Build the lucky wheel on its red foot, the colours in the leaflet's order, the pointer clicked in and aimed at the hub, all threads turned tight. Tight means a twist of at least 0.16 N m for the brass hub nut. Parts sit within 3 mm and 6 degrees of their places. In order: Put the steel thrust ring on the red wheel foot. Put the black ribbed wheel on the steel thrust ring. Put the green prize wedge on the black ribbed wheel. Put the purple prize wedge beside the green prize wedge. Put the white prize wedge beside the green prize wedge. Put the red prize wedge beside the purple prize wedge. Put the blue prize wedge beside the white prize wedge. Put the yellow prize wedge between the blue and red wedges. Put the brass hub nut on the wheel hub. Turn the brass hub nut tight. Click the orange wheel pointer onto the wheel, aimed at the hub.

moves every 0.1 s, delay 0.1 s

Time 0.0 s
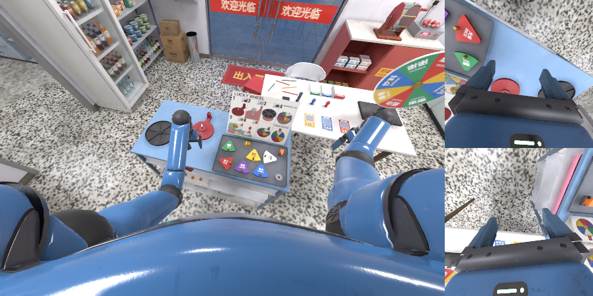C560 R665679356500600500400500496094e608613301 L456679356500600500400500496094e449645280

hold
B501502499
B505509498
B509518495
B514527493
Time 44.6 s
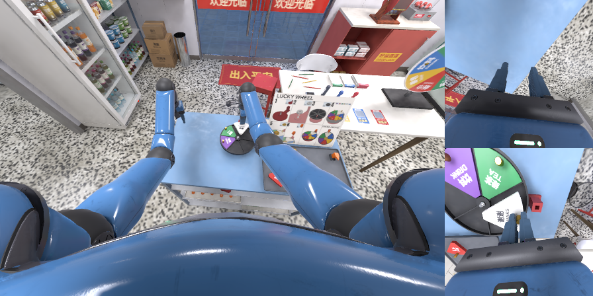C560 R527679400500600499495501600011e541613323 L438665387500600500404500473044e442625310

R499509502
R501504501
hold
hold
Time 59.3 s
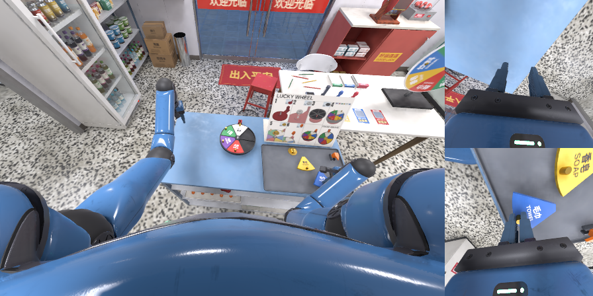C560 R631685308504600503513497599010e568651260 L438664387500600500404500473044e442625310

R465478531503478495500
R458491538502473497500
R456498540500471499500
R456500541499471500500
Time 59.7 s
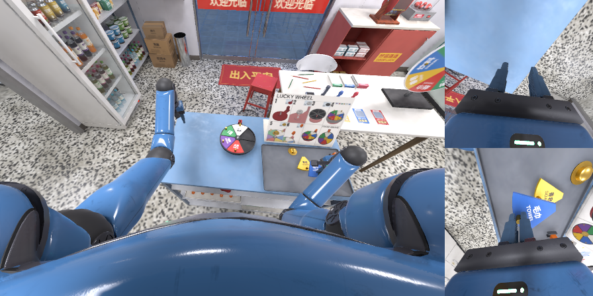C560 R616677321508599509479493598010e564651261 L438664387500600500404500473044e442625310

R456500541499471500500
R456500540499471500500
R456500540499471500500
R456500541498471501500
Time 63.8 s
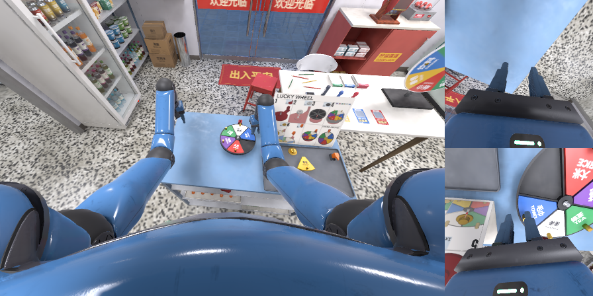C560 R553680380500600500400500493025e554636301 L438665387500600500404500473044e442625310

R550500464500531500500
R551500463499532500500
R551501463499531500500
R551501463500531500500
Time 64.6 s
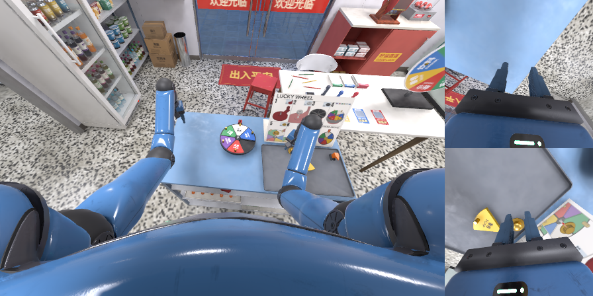C560 R597680348500600502436498577025e567647278 L438665387500600500404500473044e442625310

R551501464500531499500
R545508468499528500500
R538518474498524501500
R525527483498515500500
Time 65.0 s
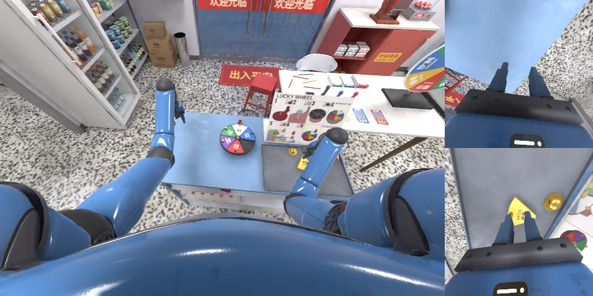C560 R617684335499600501474499597025e571648273 L438664387500600500404500473044e442625310

R510532493499506499500
R501529498
R499520500
R500510500
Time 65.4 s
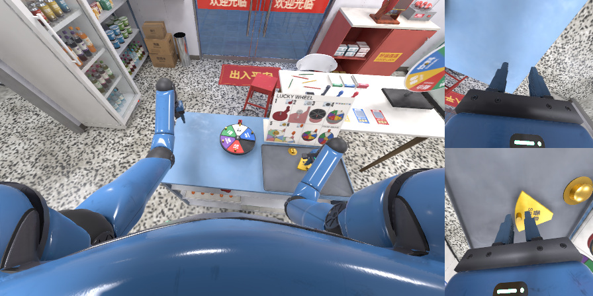C560 R620696333500600500480500598025e571648271 L438665387500600500404500473044e442625310

R500503500
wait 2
R500500500500500500475
hold
R500499500
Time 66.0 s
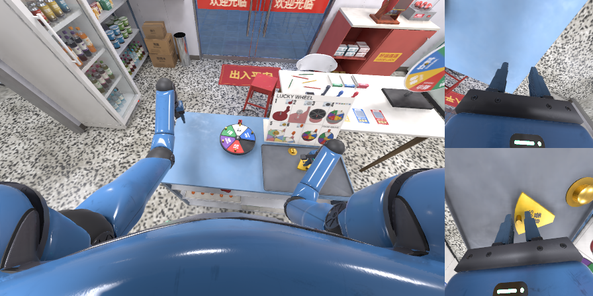C560 R620697333500600500479500598025e570649270 L438665387500600500404500473044e442625310

hold
hold
hold
R500496500
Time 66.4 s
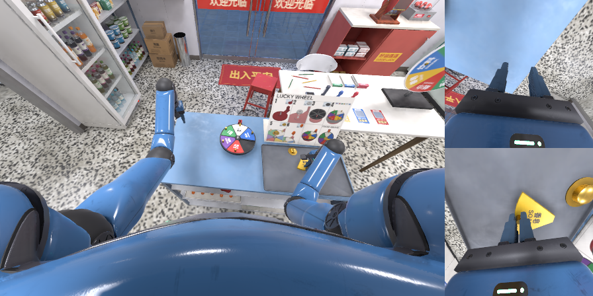C560 R620697333500600500479500598011e570648271 L438664387500600500404500473044e442625310

R500485500
R498471501500499500500
R492458502502497498500
R481455506505494497500
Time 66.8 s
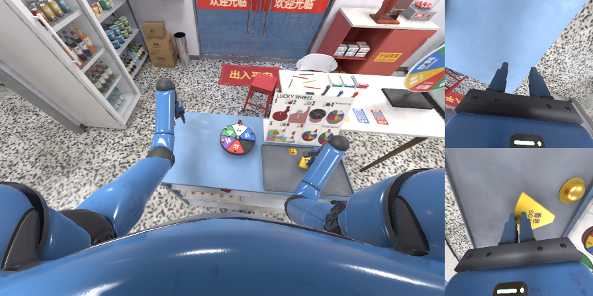C560 R618685333502600502477499597011e570648271 L438665387500600500404500473044e442625310

R462470513505488497500
R448485519504483497500
R441495521502481499500
R440499522501481500500
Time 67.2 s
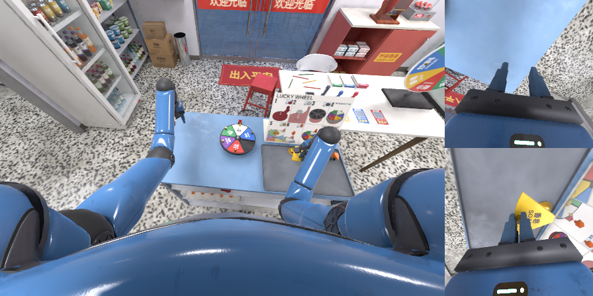C560 R598676341505600509456494590011e564650270 L438664387500600500404500473044e442625310

R441501523500481501500
R441501523500480501500
R441501522499480501500
R440501522499481501500
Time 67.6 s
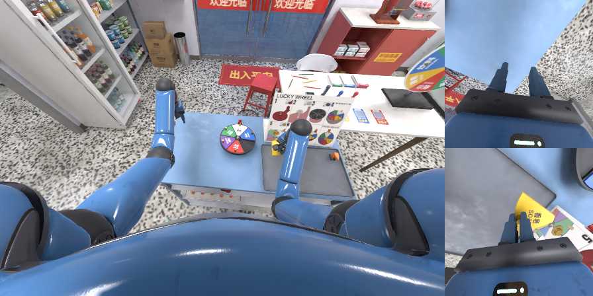C560 R572677350502600509432495573011e558649273 L438664387500600500404500473044e442625310

R441500522498481501500
R444500522498482500500
R449501520497483500500
R457505516496486501500
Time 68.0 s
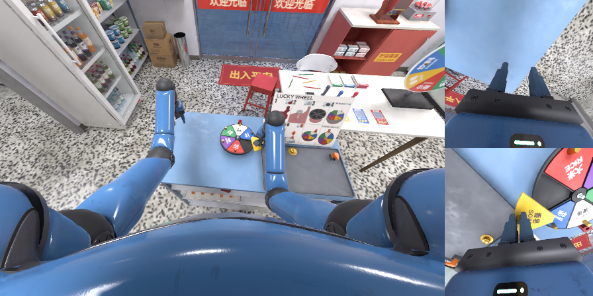C560 R548677359500600505415498552011e552647282 L438665387500600500404500473044e442625310

R473511510495491501500
R486515505496495500500
R495512502
R499507500
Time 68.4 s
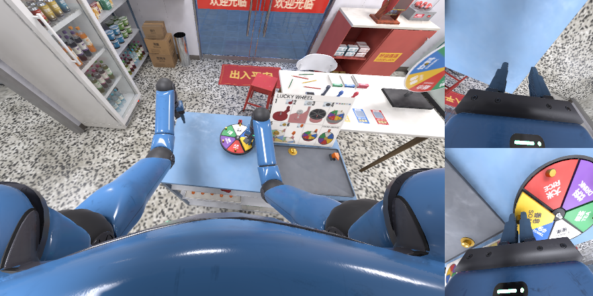C560 R540682362500600500410500544011e549645286 L438665387500600500404500473044e442625310

hold
R500500500
hold
hold
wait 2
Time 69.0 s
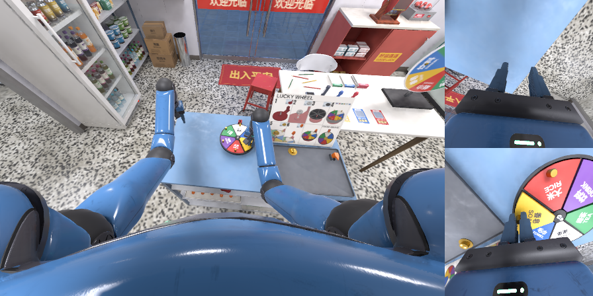C560 R540683362500600500410500544011e549645286 L438665387500600500404500473044e442625310

R500501500
R500503500500499500500
R500504500
R500505500
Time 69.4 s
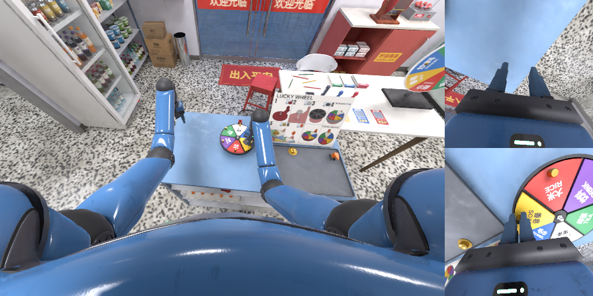C560 R540684363500600500410500544011e549645286 L438664387500600500404500473044e442625310

R500506500
R500505500
R501504500
R501503500
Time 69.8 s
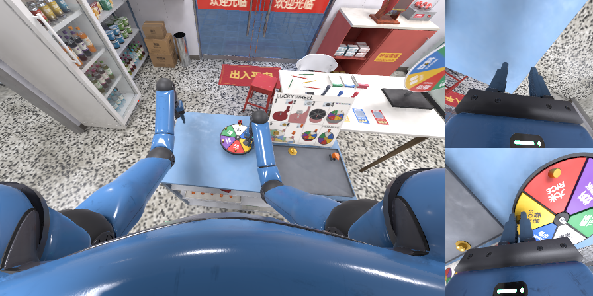C560 R540686363500600500410500543011e549645285 L438664387500600500404500473044e442625310

R500502500500499500500
R500501500
hold
R501501500
R501501501500499500500
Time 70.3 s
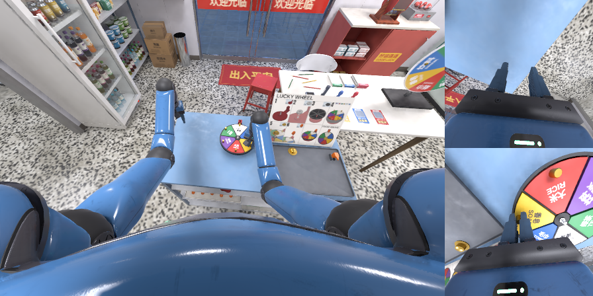C560 R540687363500600500410500543011e549645285 L438664387500600500404500473044e442625310

hold
hold
R500501500500500500532
hold
hold
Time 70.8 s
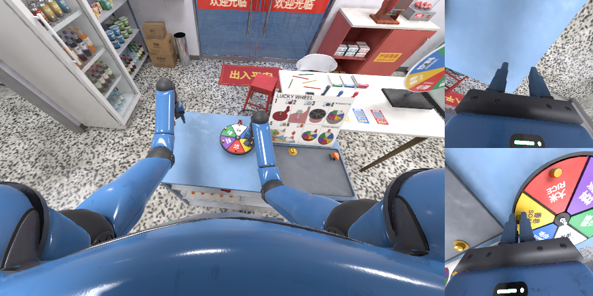C560 R541687363500600500409499542011e549645285 L438664387500600500404500473044e442625310

hold
hold
hold
hold
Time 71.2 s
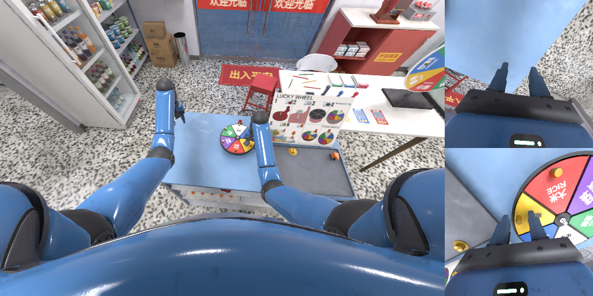C560 R541687363500600500409500542043e549645285 L438665387500600500404500473044e442625310

hold
hold
R502491500500499500500
R505481500
R521482499500496500500
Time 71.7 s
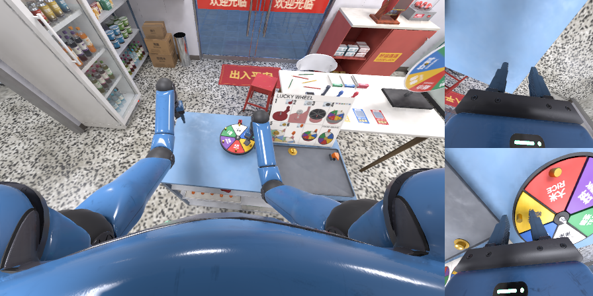C560 R542683363500600500409500541043e550645286 L438665387500600500404500473044e442625310

R542491499499492500500
R556497499499490500500
R560499499500489500500
R561500499500489499500
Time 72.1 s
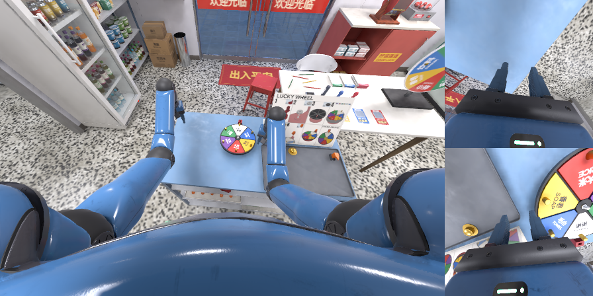C560 R564681363499600500404499527043e557644287 L438664387500600500404500473044e442625310

R561500499500489499500
R561499499500489499500
R559499498500489499500
R554501499500490500500
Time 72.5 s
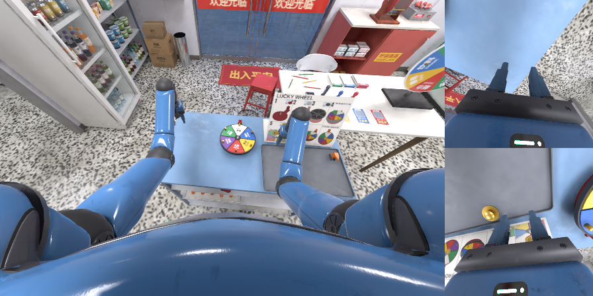C560 R590681363500600499401500511043e567642289 L438665387500600500404500473044e442625310

R548505499500491500500
R535510500500493499500
R521515500500496499500
R509513500
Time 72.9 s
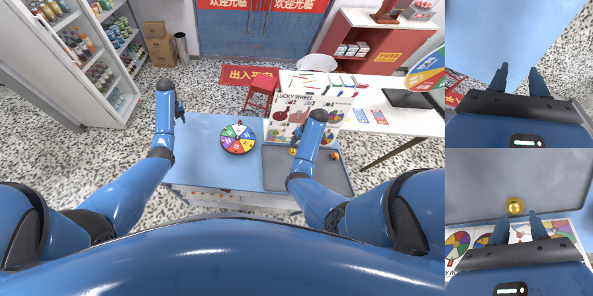C560 R606685363499600499400499500043e573640292 L438664387500600500404500473044e442625310

R502508499
R499503500
R499501500
hold
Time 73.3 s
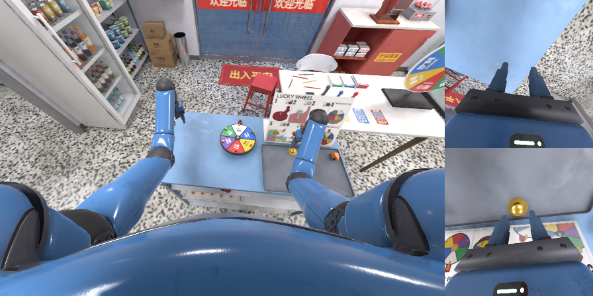C560 R607687363500600499400500500043e573640291 L438664387500600500404500473044e442625310

hold
hold
R501509499
R502518499501500500500
R502523499
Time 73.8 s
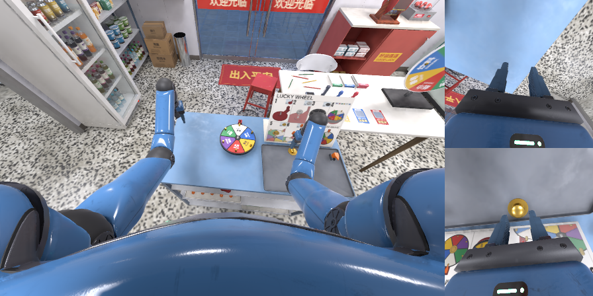C560 R607691362500600500400500500043e573640291 L438665387500600500404500473044e442625310

R501522499
R501518500
R500512500
R500505500
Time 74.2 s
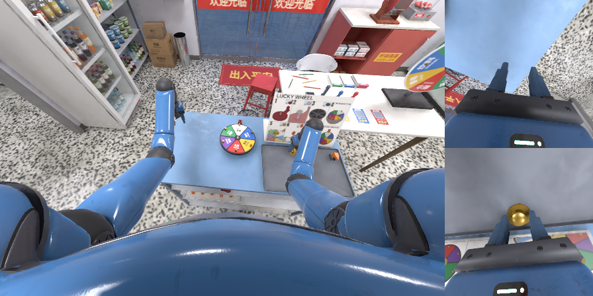C560 R607699362500600500400500500043e573640290 L438664387500600500404500473044e442625310

hold
hold
R500500500500500500460
R500500500500500500460
R500500500500500500460
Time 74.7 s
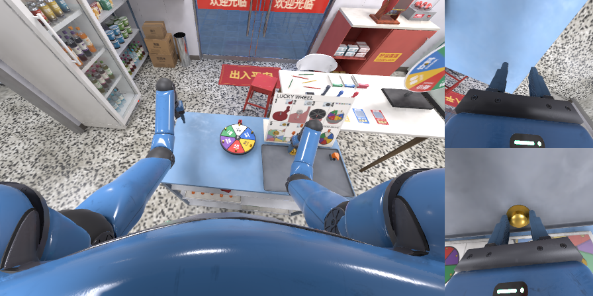C560 R607700362500600500400500500033e573640290 L438664387500600500404500473044e442625310

R500499500500500500467
R500498500
R500488500
R500476500
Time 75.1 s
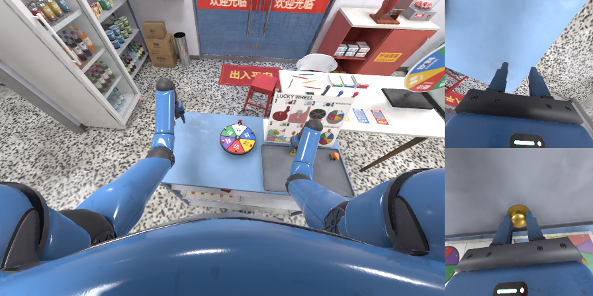C560 R607698362500600500400500500031e573640290 L438665387500600500404500473044e442625310

R498462500500498500500
R494454500500494500500
R482460503500481500500
R470473506499468500500
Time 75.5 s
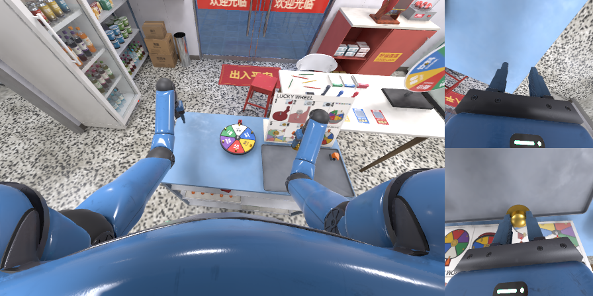C560 R604681363500600501401500486031e572640292 L438664387500600500404500473044e442625310

R463486507499462500500
R461495507500460500500
R461499507500459500500
R462499507500459500500
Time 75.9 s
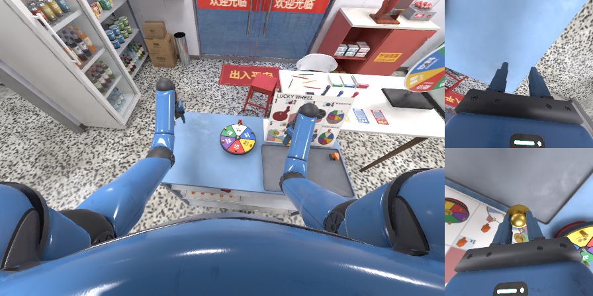C560 R587678366501600500426500432031e566641292 L438665387500600500404500473044e442625310

R462499507500459500500
R462500507500459501500
R461500507500459501500
R461499507500458500500
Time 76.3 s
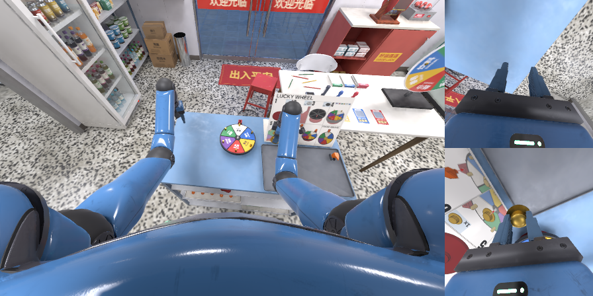C560 R570678369500600500480500402031e560641293 L438664387500600500404500473044e442625310

R461499507500459500500
R462499507500459500500
R462499507500459501500
R462499508500459501500
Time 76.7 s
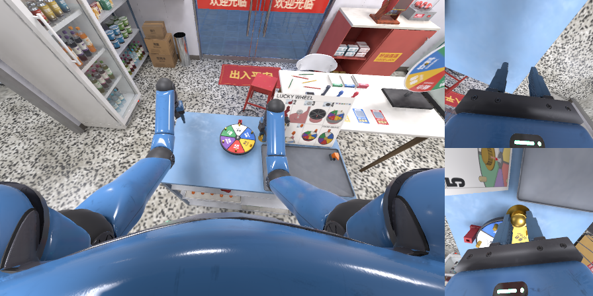C560 R553678372500600500542500409031e553640295 L438665387500600500404500473044e442625310

R462499508501459500500
R462499507501459500500
R462499506500460500500
R464498506500461501500
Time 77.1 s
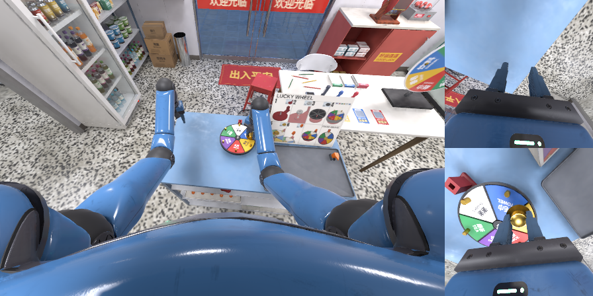C560 R536678375501600500587500451031e547638298 L438665387500600500404500473044e442625310

R467499506500465501500
R472500506500470500500
R480504504500478500500
R487508502500486501500
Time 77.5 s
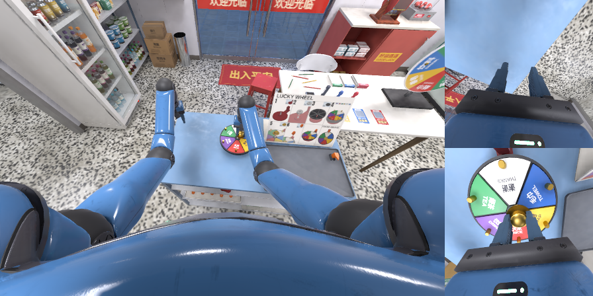C560 R524679378500600500600500495031e542635301 L438665387500600500404500473044e442625310

R493508500500493501500
R498504500501498500500
R501501500
R501500499
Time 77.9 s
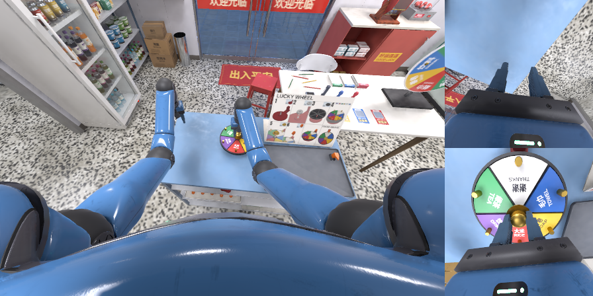C560 R522681378500600500600500501031e541635301 L438665387500600500404500473044e442625310

hold
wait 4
R500500500
R500502499
R500504499
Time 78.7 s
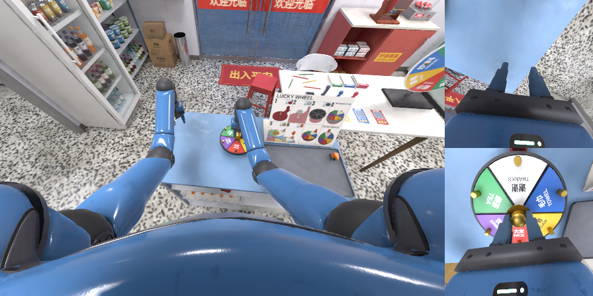C560 R522682378500600500600500501031e541635301 L438665387500600500404500473044e442625310

R500504499
R500504499
R500505500
R500504500
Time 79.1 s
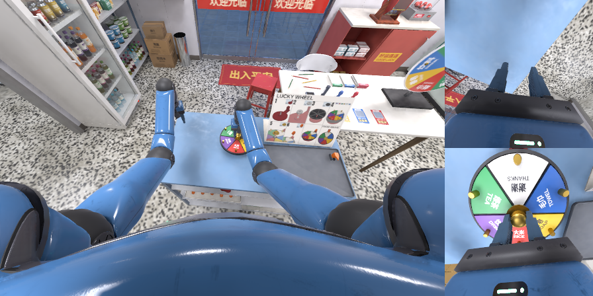C560 R522684378500600500600500501031e541636301 L438664387500600500404500473044e442625310

R500501500
R500500500500500500500
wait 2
R500500500500525500500
R500500500500550500500
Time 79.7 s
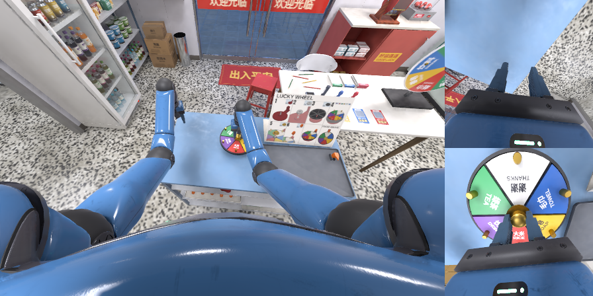C560 R522685378500600500600500496031e541636301 L438664387500600500404500473044e442625310

R500500500500558500500
R500500500500558500500
R500500500500559500500
R500500500500559500500
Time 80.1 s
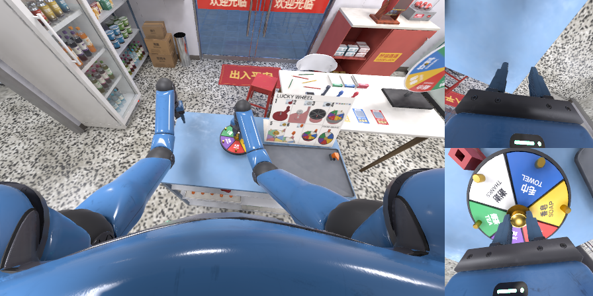C560 R522685378500600500561500421031e541636301 L438665387500600500404500473044e442625310

R500500500500559500500
R500500500500559500500
R501500500500559500500
R501500500500558500500
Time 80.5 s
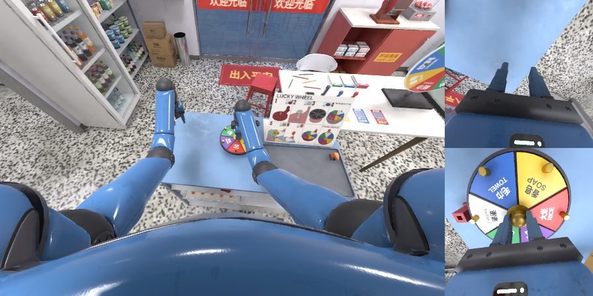C560 R522685378500600500476500403031e541636301 L438665387500600500404500473044e442625310

R500500500500558500500
R500500500500559500500
R500500499500559500500
R500500499500559500500
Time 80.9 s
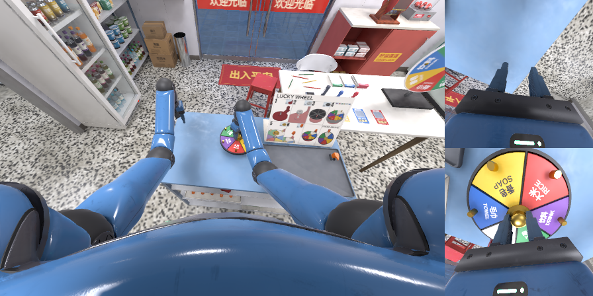C560 R522685378500600500409500458031e541635301 L438664387500600500404500473044e442625310

R500500499500559500500
R500500499500560500500
R500499499500559500500
R500499499500559500500
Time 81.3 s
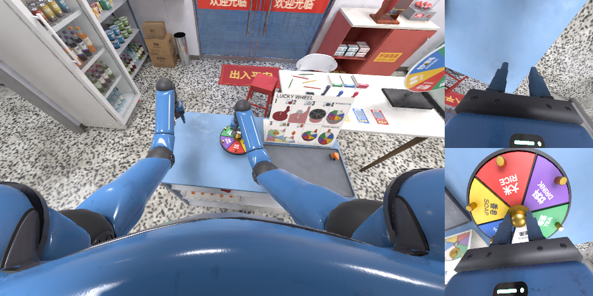C560 R522685378500600500411500545031e541635301 L438665387500600500404500473044e442625310

R500499499500559500500
R500499499500559500500
R499499500500559500500
R499499500500559500500
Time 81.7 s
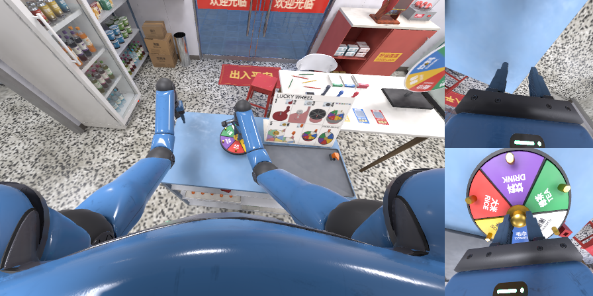C560 R522685378500600500479500598031e541636301 L438665387500600500404500473044e442625310

R499499500500559500500
R499499500500559500500
R499499500500558500500
R499499500500555500500
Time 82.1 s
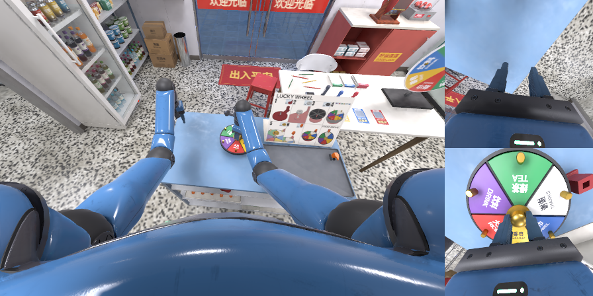C560 R522685378500600500563500577031e541636301 L438664387500600500404500473044e442625310

R500499500500534500500
R500499500500512500500
hold
hold
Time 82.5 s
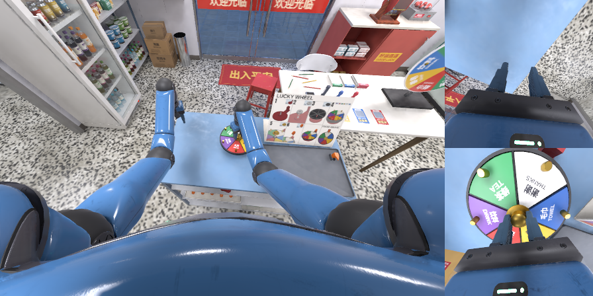C560 R522685378500600500589500545031e541636301 L438664387500600500404500473044e442625310

R499499500500500500510
R499499500500500500508
hold
hold
R500500500500496500500
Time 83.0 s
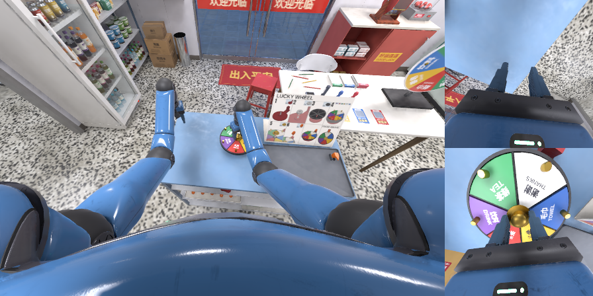C560 R522685378500600500589500545039e541636301 L438664387500600500404500473044e442625310

R501500500500475500500
R501500500500453500500
R500500499500443500500
R500500499500442500500
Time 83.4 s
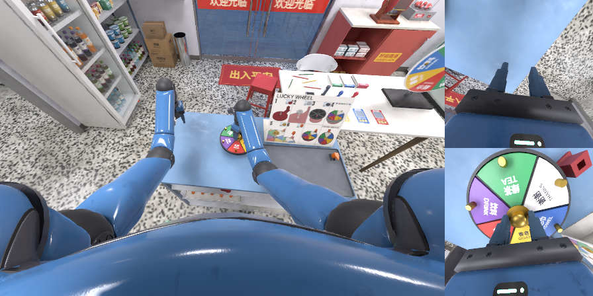C560 R522685378500600500549500587039e541636301 L438665387500600500404500473044e442625310

R500500500500441500500
R500500500500441500500
R500499500500441500500
R500499500500441500500
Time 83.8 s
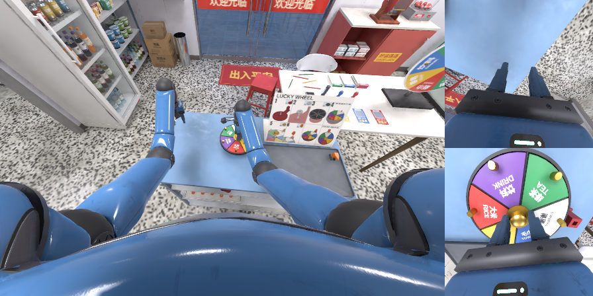C560 R522685378500600500462500593039e541636301 L438665387500600500404500473044e442625310

R500500500500441500500
R500500499500442500500
R500500499500442500500
R500499500500441500500
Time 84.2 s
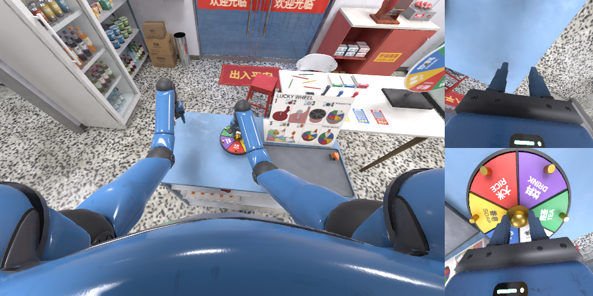C560 R522685378500600500404500529039e541636301 L438665387500600500404500473044e442625310

R500499500500441500500
R500500500500441500500
R500500500500441500500
R500500500500441500500
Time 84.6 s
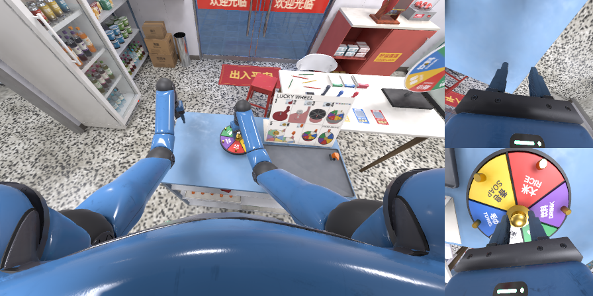C560 R522685378500600500418500443039e541635301 L438665387500600500404500473044e442625310

R500499499500442500500
R500499499500442500500
R500500500501441500500
R500500500501441500500
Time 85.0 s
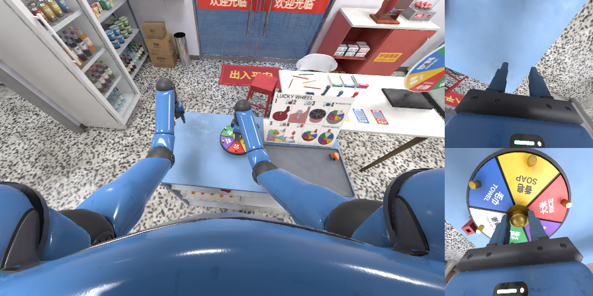C560 R522685378500600500493500400039e541636301 L438665387500600500404500473044e442625310

R501500499500441500500
R500499500500441500500
R500499500500441500500
R500500500500441500500
